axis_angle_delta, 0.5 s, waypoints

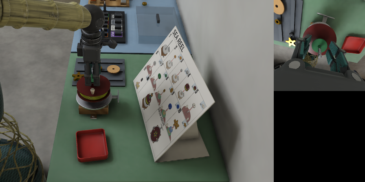R 593 80 145, 0 -1 -100, 28 -96 0, 58. Camera 926 -758 881, -15 73 -67, 97 25 6

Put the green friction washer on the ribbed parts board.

position: -0.1 0.0 0.0; gripper: 3.6
